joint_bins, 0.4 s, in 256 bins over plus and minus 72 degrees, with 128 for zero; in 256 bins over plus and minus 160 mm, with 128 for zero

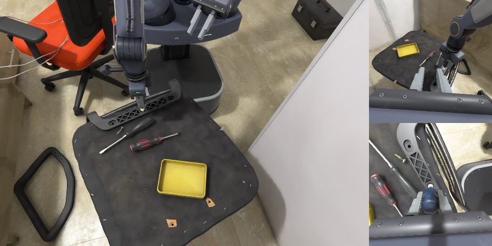R joints -16 41 -35 105 4 35 82, 449 -274 628, 0 0 -100, -99 11 0, 30. L joints -23 19 19 129 49 -14 113, 399 -77 837, 56 -59 -57, -73 -69 0, 26. Torso joints 297. Camera 943 -277 1275, -48 17 -86, 25 97 6

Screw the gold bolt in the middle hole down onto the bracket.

116 136 110 128 153 131 193 0 128 128 128 128 128 128 128 61 128
